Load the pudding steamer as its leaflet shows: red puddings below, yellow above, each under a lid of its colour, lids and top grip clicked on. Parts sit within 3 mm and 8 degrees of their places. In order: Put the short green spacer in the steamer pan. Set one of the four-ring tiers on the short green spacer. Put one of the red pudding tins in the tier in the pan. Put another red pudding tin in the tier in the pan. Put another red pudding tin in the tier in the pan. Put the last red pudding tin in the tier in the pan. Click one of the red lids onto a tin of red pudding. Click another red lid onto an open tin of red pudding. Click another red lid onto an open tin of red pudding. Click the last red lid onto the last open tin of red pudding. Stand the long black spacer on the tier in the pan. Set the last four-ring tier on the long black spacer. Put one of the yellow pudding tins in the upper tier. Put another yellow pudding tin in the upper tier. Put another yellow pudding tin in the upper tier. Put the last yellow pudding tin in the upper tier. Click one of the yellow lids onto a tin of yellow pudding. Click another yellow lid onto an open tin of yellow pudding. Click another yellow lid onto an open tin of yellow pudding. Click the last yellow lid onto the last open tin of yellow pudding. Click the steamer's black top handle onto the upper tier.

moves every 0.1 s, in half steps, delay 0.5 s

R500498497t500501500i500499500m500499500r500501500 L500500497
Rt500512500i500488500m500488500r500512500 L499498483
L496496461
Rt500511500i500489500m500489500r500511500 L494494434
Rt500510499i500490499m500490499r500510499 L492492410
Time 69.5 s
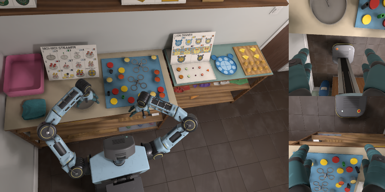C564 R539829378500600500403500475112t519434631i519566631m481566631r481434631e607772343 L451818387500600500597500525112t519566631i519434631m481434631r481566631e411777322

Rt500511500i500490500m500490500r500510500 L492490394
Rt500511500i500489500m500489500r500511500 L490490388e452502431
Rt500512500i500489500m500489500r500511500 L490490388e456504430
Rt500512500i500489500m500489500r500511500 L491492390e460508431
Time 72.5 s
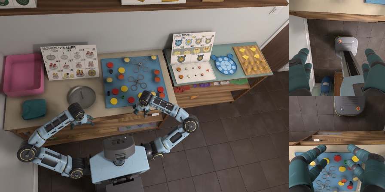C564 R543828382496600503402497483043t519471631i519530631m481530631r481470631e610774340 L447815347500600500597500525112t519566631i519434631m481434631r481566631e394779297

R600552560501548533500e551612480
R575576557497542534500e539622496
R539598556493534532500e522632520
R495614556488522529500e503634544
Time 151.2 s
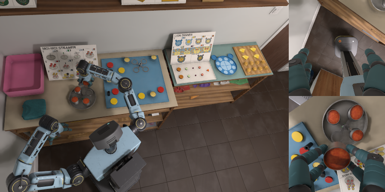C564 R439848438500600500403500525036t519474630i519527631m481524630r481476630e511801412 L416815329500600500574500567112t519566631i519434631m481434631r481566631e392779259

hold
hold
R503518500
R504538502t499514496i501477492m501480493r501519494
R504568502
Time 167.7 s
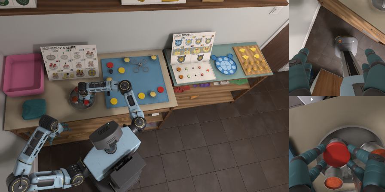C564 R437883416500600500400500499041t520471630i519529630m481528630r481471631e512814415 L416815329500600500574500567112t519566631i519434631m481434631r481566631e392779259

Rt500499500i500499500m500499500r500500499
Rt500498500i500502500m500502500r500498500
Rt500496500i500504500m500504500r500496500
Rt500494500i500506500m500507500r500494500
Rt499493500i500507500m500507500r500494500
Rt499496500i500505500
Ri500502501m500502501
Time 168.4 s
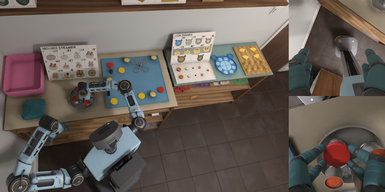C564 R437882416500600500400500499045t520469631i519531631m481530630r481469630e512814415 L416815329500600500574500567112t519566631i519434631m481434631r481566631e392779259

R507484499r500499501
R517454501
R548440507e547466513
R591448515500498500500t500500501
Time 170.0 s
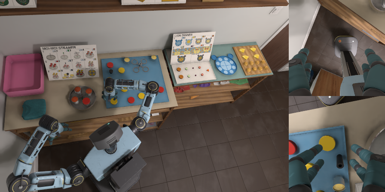C564 R490875425499600500400499494058t519463631i519537632m481537631r481462631e566813413 L416815329500600500574500567112t519566631i519434631m481434631r481566631e392779259

R591506512500498497500e549516440
R552504506e523516468
Re505510490
hold
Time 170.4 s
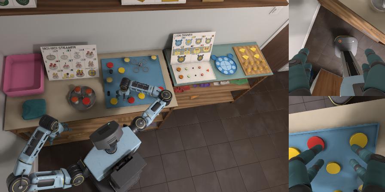C564 R516877429499600500400499491058t519463631i519537632m481537631r481462631e586817398 L417815329500600500574500567112t519566631i519434631m481434631r481566631e392779259

hold
hold
R500534497
R502568499
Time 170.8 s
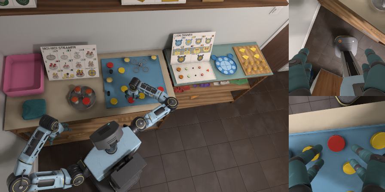C564 R528878431499600500400499490058t519463631i519537632m481537631r481462631e593820390 L417815329500600500574500567112t519566631i519434631m481434631r481566631e392779259

R502584499
R502576499
R500558497
R500542497
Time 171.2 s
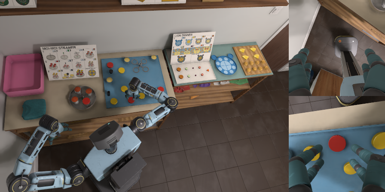C564 R528879431500600500400500490058t519463631i519537632m481537631r481462631e592819390 L416815329500600500574500567112t519566631i519434631m481434631r481566631e392779259

R500522497
hold
hold
hold
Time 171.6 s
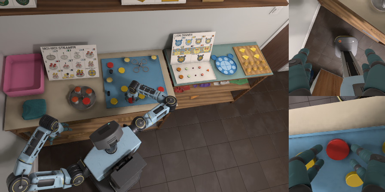C564 R528893431500600499400500490058t519463631i519537632m481537631r481462631e591819392 L416815329500600500574500567112t519566631i519434631m481434631r481566631e392779259

hold
Ri500500499
R497500497
hold
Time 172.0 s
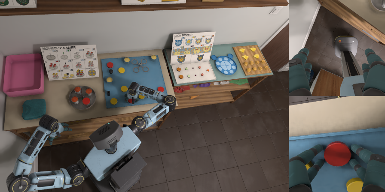C564 R528896431500600500400500490058t519463631i519537632m481537631r481462631e590819393 L416815329500600500574500567112t519566631i519434631m481434631r481566631e392779259

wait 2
Rt500505500i500495501m500495500r500505500
hold
Ri500495500
Rt500505500i500495500m500495500r500505500
Rt500506498i500490498m500491498r500509498
Rt500519495i500472492m500472492r500528492
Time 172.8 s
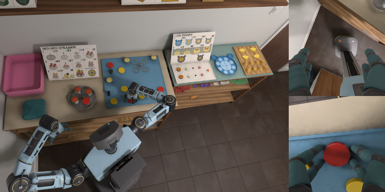C564 R528896431500600500400500490058t519463631i519537631m481537631r481462631e590819393 L416815329500600500574500567112t519566631i519434631m481434631r481566631e392779259

R499494498t500528490i500459482m500460482r500541482
R493466498t500520494i500469489m500469489r500531489
R479436500500502500500t499513497i500479494m500479494r500520494
R447418503500506500500t499505499i500490498m500490498r500510498
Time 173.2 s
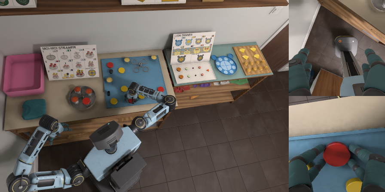C564 R528896431500600500400500490047t519468631i519532631m481532631r481467631e590819393 L416815329500600500574500567112t519566631i519434631m481434631r481566631e392779259

R413418505500510500500t499503500i500493499m500493499r500506499
R377442509500514500500i500494499m500494499r500506499
R354468510500516500500i500493499m500493499
R343486512500516500500t500506499i500491498m500491498r500509498
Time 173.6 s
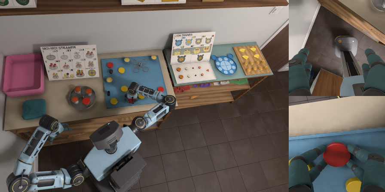C564 R527893431500600500400500491040t519472630i519529631m481528631r481471631e590819393 L417815329500600500574500567112t519566631i519434631m481434631r481566631e392779259

R339492510500518500500i500490498m500490498r500510498e357474579
R343480509501518502500
R350462508501516502500
R369428509503514503500
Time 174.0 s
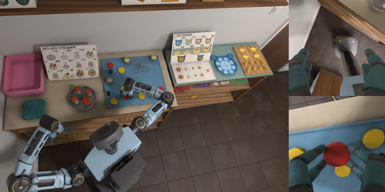C564 R512881433500600500400500497043t519470631i519529631m481529631r481470631e578816405 L417815329500600500574500567112t519566631i519434631m481434631r481566631e392779259

R386398507503512503500
R400376506503512503500e408450502
R403374506501512502500
R391398508501512502500
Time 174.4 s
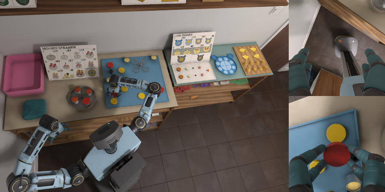C564 R484879435501600499400501507043t519470631i519529631m481529631r481470631e554811417 L416815329500600500574500567112t519566631i519434631m481434631r481566631e392779259

R380434510501512502500
R384478509501512502500i500491498m500491498r500509499
R403510506501512502500
R439520502
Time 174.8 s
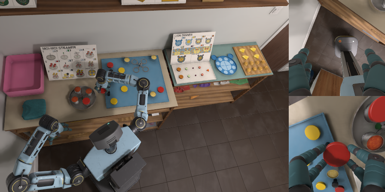C564 R464862436501600500401501515043t519470631i519529631m481529631r481470631e536804418 L416815329500600500574500567112t519566631i519434631m481434631r481566631e392779259

hold
hold
hold
hold
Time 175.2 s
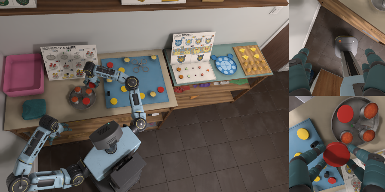C564 R444851438501600499403501522043t519470631i519529631m481529631r481470631e515802414 L416815329500600500574500567112t519566631i519434631m481434631r481566631e392779259

hold
hold
R503500500
hold
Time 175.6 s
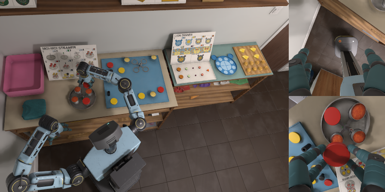C564 R439853438500600499403500525043t519470631i519529631m481529631r481470631e511803413 L416815329500600500574500567112t519566631i519434631m481434631r481566631e392779259

hold
R503518500t499510498i501484496m501485496r501516496
R503542500t499516496i501475492m501476492r501525492
R503572500t499517496i501474492m501474492r501526492e498524504
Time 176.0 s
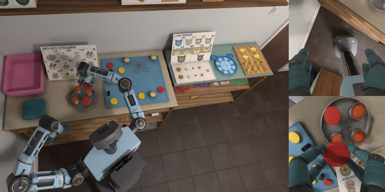C564 R439854438500600500403500525043t519470631i519529631m481529631r481470631e511803413 L416815329500600500574500567112t519566631i519434631m481434631r481566631e392779259

R503592500i501475492m501475492r501525492
R502596499t499515496i501476492m501476492r501524492
R502588499i501477492m501477493r501523493
R503568497t499514497i501477493m501477493r501523494
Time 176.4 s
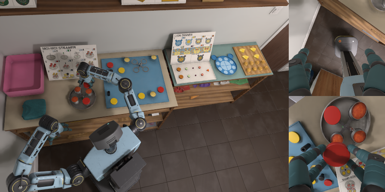C564 R439856438500600500403500525041t519471630i519529631m481529631r481470631e511804413 L416815329500600500574500567112t519566631i519434631m481434631r481566631e392779259

R503550497
R503528497i501478493m501478493r501522494
Ri501478493m501478494r501522494
Ri501478494m501478494r501522494
